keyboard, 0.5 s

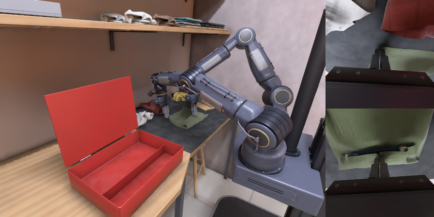R 195 428 983, 12 99 -10, 65 0 76, 2. L 35 451 995, 24 95 -19, 63 -1 77, 3. Base. Camera 471, 1 38 93, 100 -2 0

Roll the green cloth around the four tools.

R> a2 w2 z20
